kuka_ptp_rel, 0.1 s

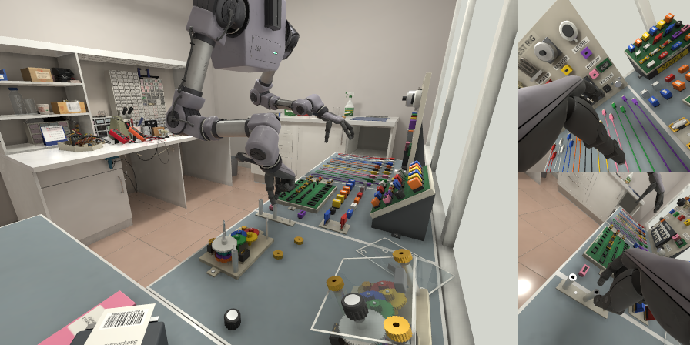R joints -22 13 117 49 -90 -83, 247 -222 77, 0 0 -100, 0 100 0, 8, tips 15 30 125, 22 63 126, 5 43 74, -11 40 66, -27 38 60. L joints -46 20 133 -4 -36 23, 289 320 189, 24 0 -97, -97 0 -24, 96, tips 15 12 123, 26 -105 124, 5 -106 125, -16 -106 122, -40 -102 103. Torso joints 575. Base. Camera 576 -824 391, -52 80 -31, 84 54 -1

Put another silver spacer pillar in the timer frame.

R: PTP_REL {A1 0.23, A2 -0.36, A3 -1.25, A4 -0.29, A5 0.54, A6 -0.90}
R: GRIP(8.1)
L: PTP_REL {A1 -0.03, A2 0.04, A3 0.00, A4 -0.03, A5 0.02, A6 0.06}
